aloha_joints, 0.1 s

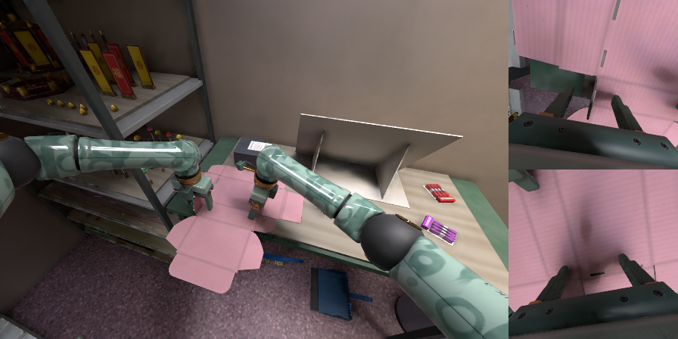R joints 69 -6 -68 56 88 -97 0, 533 81 28, 2 21 -98, 100 -10 0, 90. L joints 93 48 -108 96 106 -81 67, 493 266 38, 1 0 -100, -11 -99 0, 70. Torso joints 307. Base. Head 11 43. Camera 158 15 547, 72 14 -68, 19 -98 0
[1.616, 0.836, -1.880, 1.684, 1.853, -1.411, 1.170, 0.63, 1.198, -0.097, -1.190, 0.973, 1.528, -1.692, -0.005, 0.82, 0.307, 0.000, 0.000, 0.000, 0.188, 0.755]

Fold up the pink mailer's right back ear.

[1.614, 0.829, -1.877, 1.661, 1.870, -1.416, 1.151, 0.27, 1.187, -0.100, -1.194, 0.959, 1.515, -1.674, -0.019, 0.83, 0.306, 0.000, 0.000, 0.000, 0.188, 0.756]
